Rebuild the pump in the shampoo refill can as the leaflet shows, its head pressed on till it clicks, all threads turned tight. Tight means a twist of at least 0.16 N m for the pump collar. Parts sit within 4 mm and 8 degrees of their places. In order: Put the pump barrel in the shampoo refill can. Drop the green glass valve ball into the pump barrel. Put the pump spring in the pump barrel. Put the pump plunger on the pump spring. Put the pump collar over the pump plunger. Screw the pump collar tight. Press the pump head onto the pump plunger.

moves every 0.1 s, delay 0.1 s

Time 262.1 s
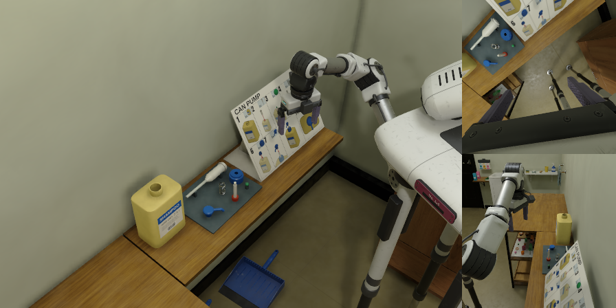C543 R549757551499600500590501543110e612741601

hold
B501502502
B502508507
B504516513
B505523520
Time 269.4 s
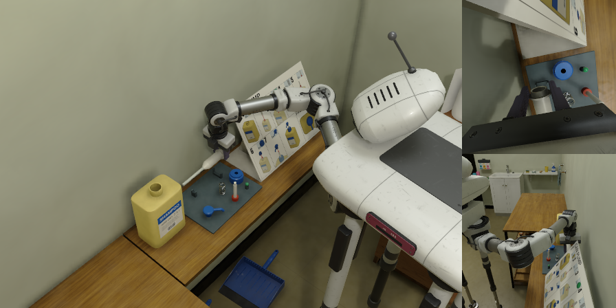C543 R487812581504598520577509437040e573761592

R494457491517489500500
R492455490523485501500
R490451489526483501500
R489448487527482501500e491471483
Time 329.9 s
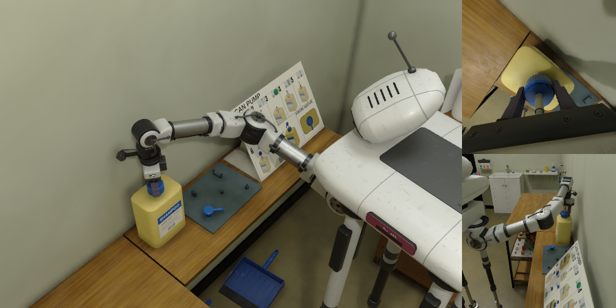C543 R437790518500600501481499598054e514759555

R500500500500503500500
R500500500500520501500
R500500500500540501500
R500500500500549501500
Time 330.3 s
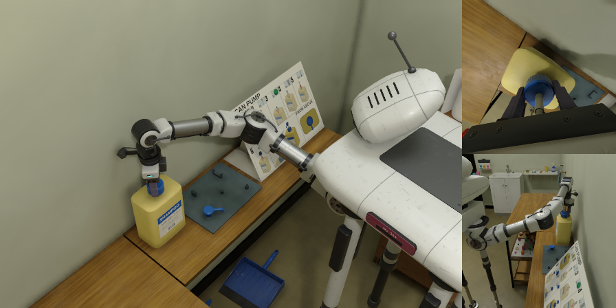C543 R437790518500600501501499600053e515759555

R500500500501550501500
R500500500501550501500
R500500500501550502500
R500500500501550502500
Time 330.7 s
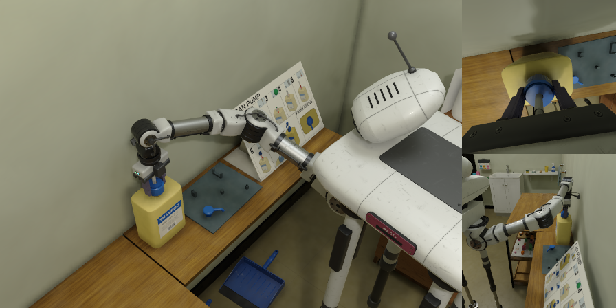C543 R437790518500600501568499573053e515757555

R500500499501551501500
R500500499500551501500
R500500499500550502500
R499500499501550502500
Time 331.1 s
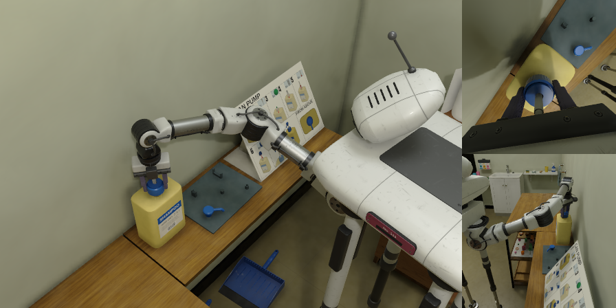C543 R437790518501600501600499507053e516755555

R499500499501548502500
R499500499501537502500
R499500499500524502500
R499500499500518502500
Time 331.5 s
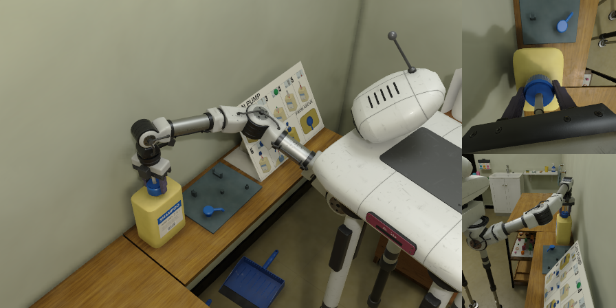C543 R437791518501600501585499448053e516752554

R499500500501516502500
R499500500501516502500
R498500500501515502510
R498500499501510502509
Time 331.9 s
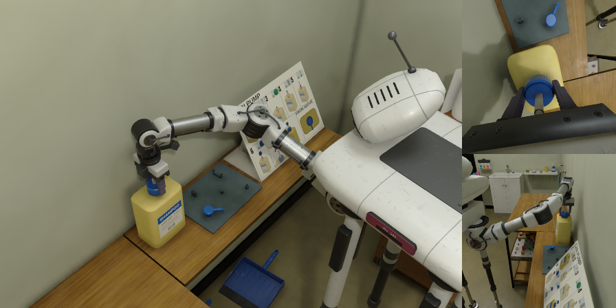C543 R437791518501600500570499429053e517752554

hold
hold
hold
hold
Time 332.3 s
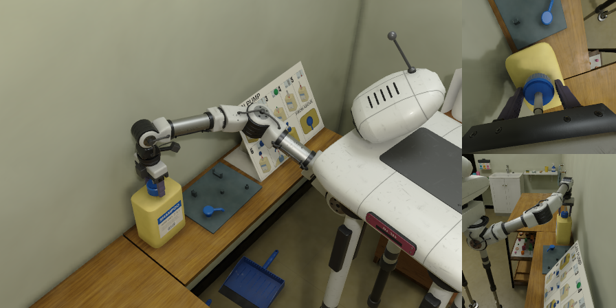C543 R437791518500600501566501425062e517751554

R501500501500496500500
R500500501500479500500
R500500500500461499500
R500500500500452499500
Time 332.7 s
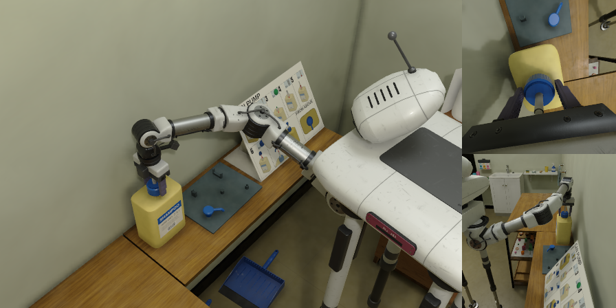C543 R437791518500600501575501434062e517752554

R500500500500450499500
R500500500500449499500
R500500500500449499500
R500500500500450499500
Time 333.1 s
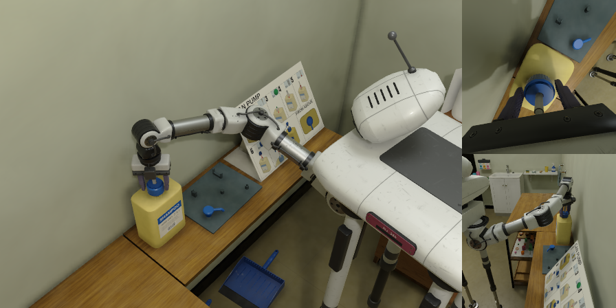C543 R437790518500600501599500510062e516754555

R500501500500450499500
R500501500500450498500
R500500500500450498500
R500500500499450499500
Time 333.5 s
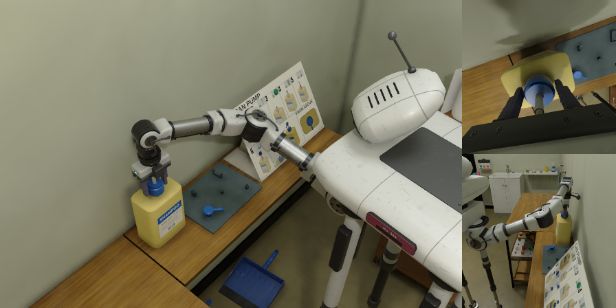C543 R437791518500600502566499575062e515757555

R500500500499449499500
R500500500500449499500
R500500500500453499500
R500500500500471499500
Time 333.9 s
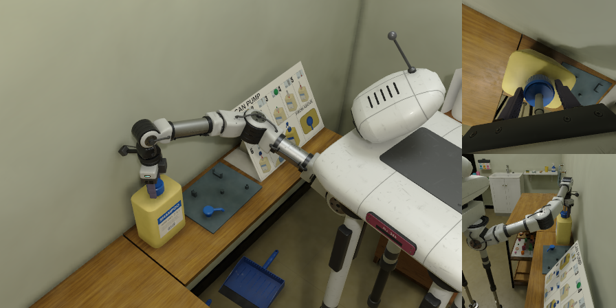C543 R437791518500600501498499600062e515759555

R500500500500490500500
hold
R500500500500500500485
hold
hold
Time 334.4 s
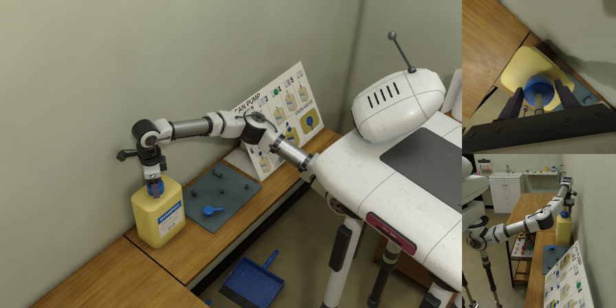C543 R437791518500600501480499598062e514759555

hold
hold
hold
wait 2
R500500500500521500500
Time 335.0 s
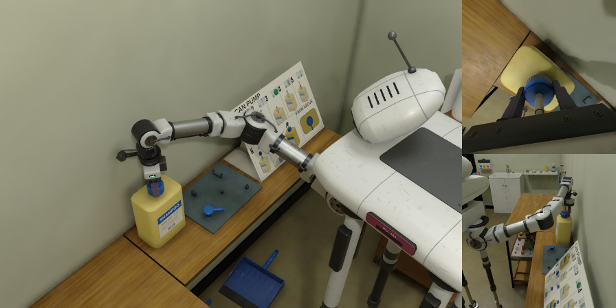C543 R437791518500600501481499598053e514759555

R500500500500541501500
R500500500501549501500
R500500500501550501500
R500500500501551502500
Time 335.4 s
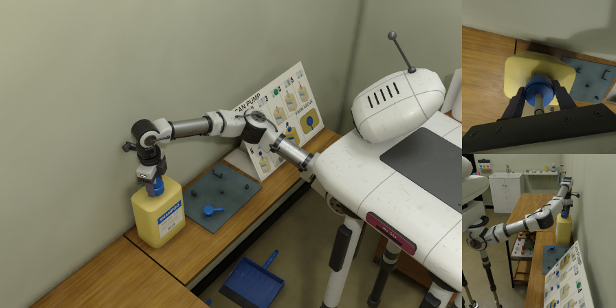C543 R437791518500600501537499593053e515758555

R500500500501551502500
R500500500501550501500
R500500499500550501500
R500500499500550502500
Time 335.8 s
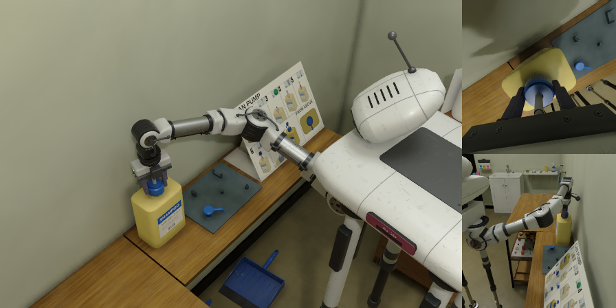C543 R437791518500600501590499543053e516756555

R499500499501550502500
R499500499501550502500
R499500499500550502500
R499500499501551503500
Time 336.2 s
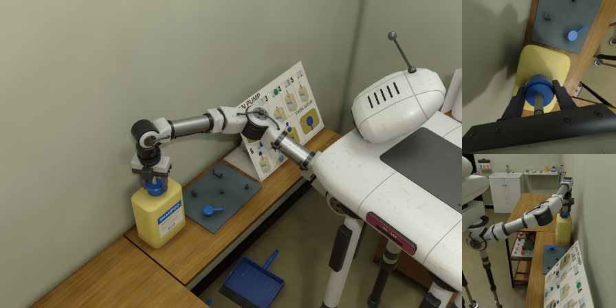C543 R437791518501600501596499470053e516754554

R499500500501547503510
R499500500501529502509
R499500500501511502500
hold
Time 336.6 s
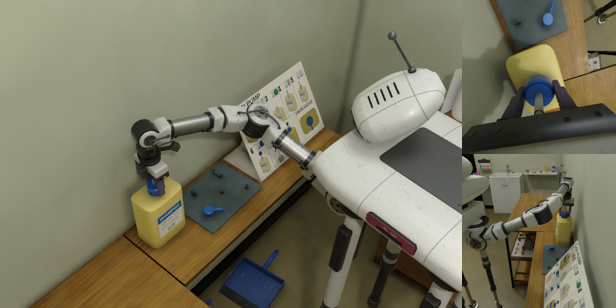C543 R437791518501600501566500425057e517752554

R499499500501496501500
R500499500500479500500
R500500500500461499500
R500501500500452499500
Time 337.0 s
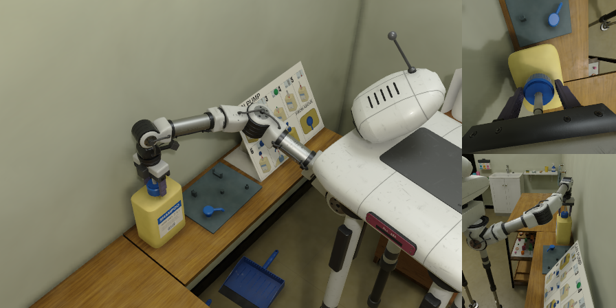C543 R437791518500600501580501440062e517752554

R500501500500450499500
R500500500500449499500
R500500500500449499500
R500500500499450499500
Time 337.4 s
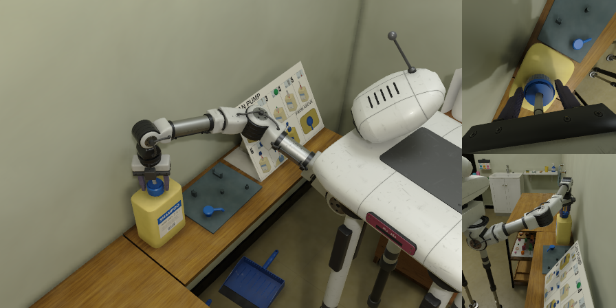C543 R437791518499600502599500510062e516754555

R500500500499450499500
R500500500500450499500
R500500500500450499500
R500501500500450498500
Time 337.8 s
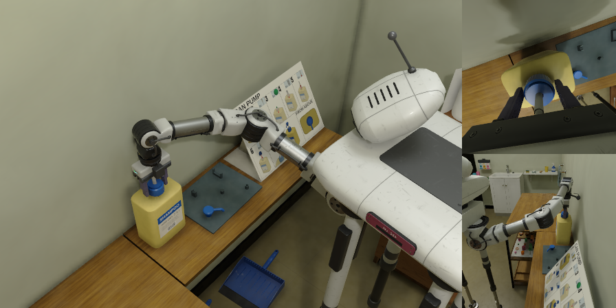C543 R437791518499600501573500569062e516757555

R500500500500449499500
R500500500500449499500
R500500501500453499500
R500500500500471499500
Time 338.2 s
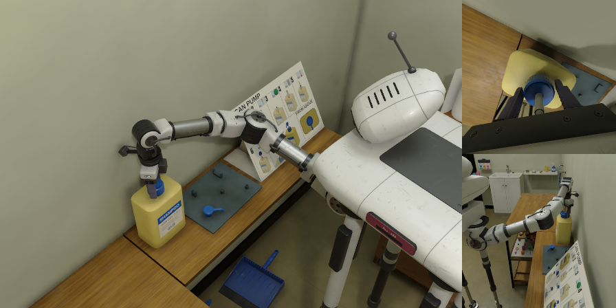C543 R437791518500600501497499600062e515759555

hold
R500500499500498500500
R500500500500500500485
hold
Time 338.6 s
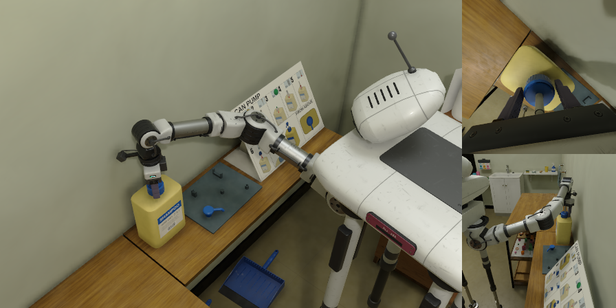C543 R437791518500600501480499598062e514759555

hold
hold
R500500500500503500500
R500500500500521501500
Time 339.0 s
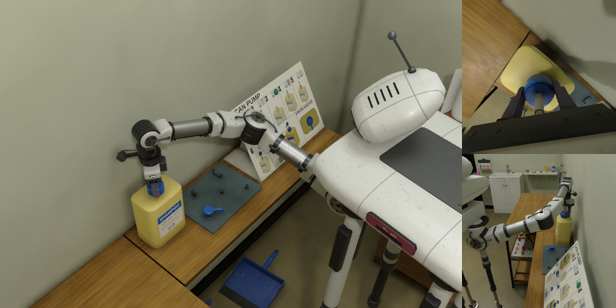C543 R437791518500600501480499598053e514759555

R500500500500540501500
R500500500500548501500
R500500500501550501500
R500500500501550501500
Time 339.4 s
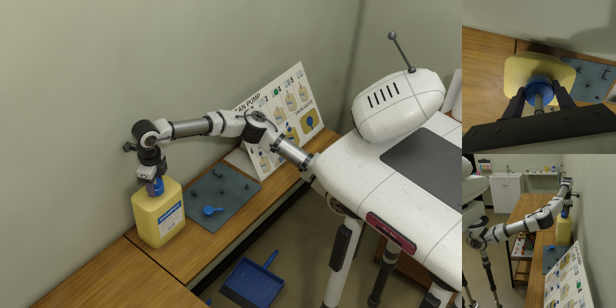C543 R437791518500600501537499593053e515758555

R500500500501550502500
R500500500501550502500
R500500500501551501500
R499500500500551501500
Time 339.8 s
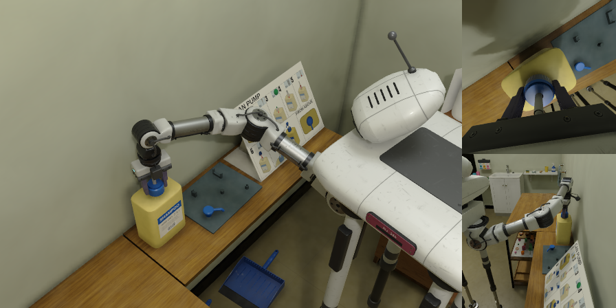C543 R437791518500600501590499543053e516756555

R499500500500550502500
R499500500501550502500
R499500500501550502500
R499500500501551502500
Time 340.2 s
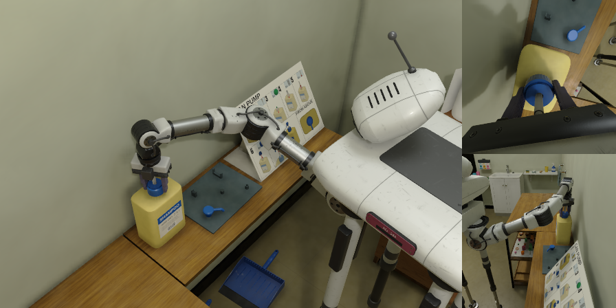C543 R437791518501600501598499479053e516754555

R499500500501547503510
R499500500501530502509
R499500500501511502500
hold
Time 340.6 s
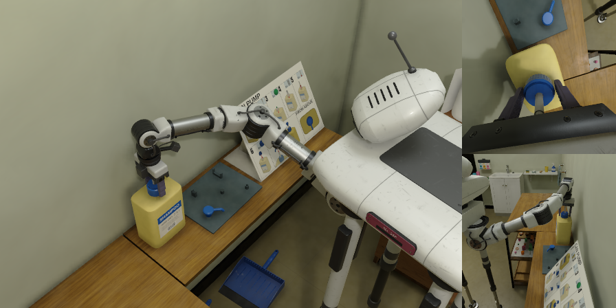C543 R437791518501600500566500425063e517752554

R500500500501496501500
R500500500501479500500
R500500500500460499500
R500500500500451499500
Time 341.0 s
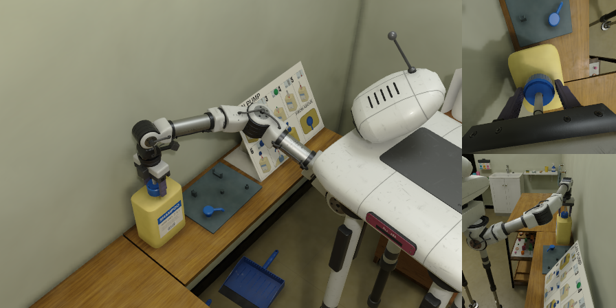C543 R437791518499600502580501440062e517752555

R500500500500450499500
R500500500500450499500
R500500500500450498500
R500500500500450498500
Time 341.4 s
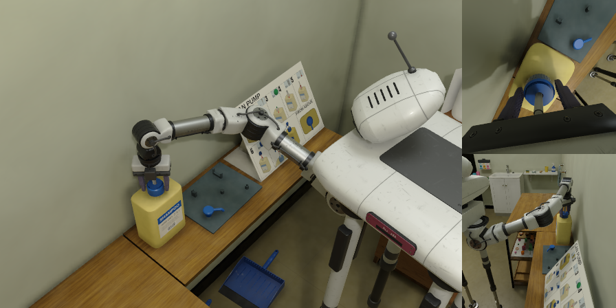C543 R437791518499600502599500510062e516755555

R500500500499450499500
R500501500499450499500
R500500500500450499500
R500500500500449499500
